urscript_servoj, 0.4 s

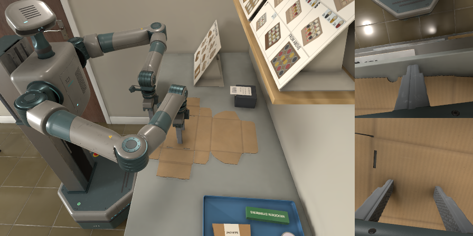R joints 82 28 -85 99 -98 92 -102, 609 -108 15, 2 0 -100, 13 99 0, 79. L joints 95 18 -103 119 -92 74 -82, 454 -4 13, -2 -6 -100, 5 100 -6, 0. Torso joints 604. Base. Camera 644 -861 845, -5 72 -69, 100 2 -5
servoj([1.4289, 0.4919, -1.4876, 1.7279, -1.7097, 1.6017, -1.7881]) # right
rq_move(98) # right
servoj([1.6527, 0.3108, -1.8042, 2.0760, -1.5973, 1.2897, -1.4378]) # left
rq_move(255) # left
set_torso([0.604])
set_base([0.000, 0.000, 0.0000])

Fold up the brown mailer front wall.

servoj([1.4180, 0.4949, -1.4956, 1.7286, -1.7225, 1.5917, -1.7937]) # right
rq_move(97) # right
servoj([1.6224, 0.4281, -1.7758, 2.1391, -1.6588, 1.1639, -1.4737]) # left
set_torso([0.600])
set_base([0.000, 0.000, -0.0002])
